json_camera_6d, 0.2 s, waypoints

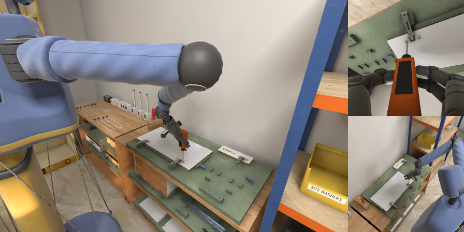R 63 161 1036, 48 69 54, -40 -38 83, 36, tips 0 -29 157, 15 28 159, -15 31 160. Base. Camera 751, -1 -91 -40
{"arm": {"position": [0.063, 0.161, 1.036], "rotation": [-0.785, 0.613, -0.092, -0.397, -0.383, 0.834], "gripper": 0.036, "thumb": [0.000, -0.029, 0.157], "index": [0.015, 0.028, 0.159], "middle": [-0.015, 0.031, 0.160]}, "base": [0.000, 0.000, 0.000]}

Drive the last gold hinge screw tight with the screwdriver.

{"arm": {"position": [0.063, 0.165, 1.037], "rotation": [-0.782, 0.617, -0.087, -0.394, -0.382, 0.836], "gripper": 0.021, "thumb": [0.000, -0.005, 0.145], "index": [0.015, 0.009, 0.150], "middle": [-0.015, 0.008, 0.150]}, "base": [0.000, 0.000, 0.001]}
